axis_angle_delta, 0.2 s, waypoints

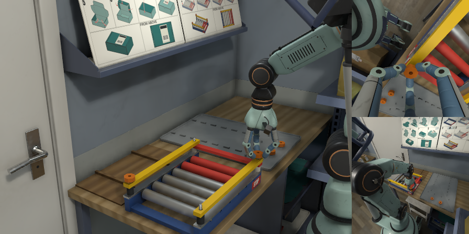R 208 -5 964, 0 -1 -100, 100 -5 0, 25, tips 0 -19 146, 19 10 146, -19 9 146. Base. Camera -49 1118 1527, 40 -84 -37, -90 -43 -1

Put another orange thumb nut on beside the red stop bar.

position: 0.1 0.1 0.1; rotation: 0.00 0.00 -1.00 29.6; gripper: 1.0; thumb: 0.0 1.0 -0.5; index: -1.2 -0.6 -0.6; middle: 1.0 -0.5 -0.5
base: 0.0 0.0 0.0
